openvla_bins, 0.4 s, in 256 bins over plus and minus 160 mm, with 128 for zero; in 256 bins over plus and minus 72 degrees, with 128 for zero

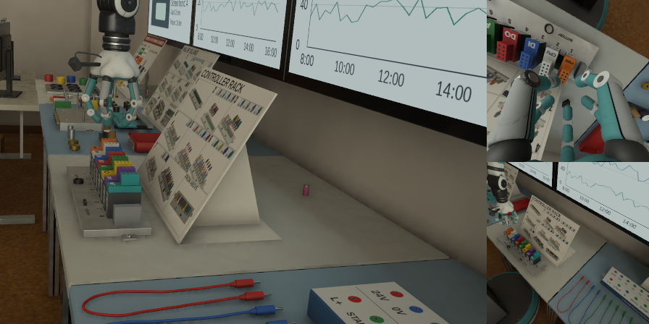R -290 -99 1303, -9 97 23, 17 -22 96, 49, tips 0 -33 146, 31 -10 146, 19 26 146, -19 26 146, -31 -10 146. Base. Camera 1160, 9 -97 -24

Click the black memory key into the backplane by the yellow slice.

133 127 143 123 185 142 120 128 121 128 134 127 128 132 133 128 125 133 128 122 127 128 128 128 128
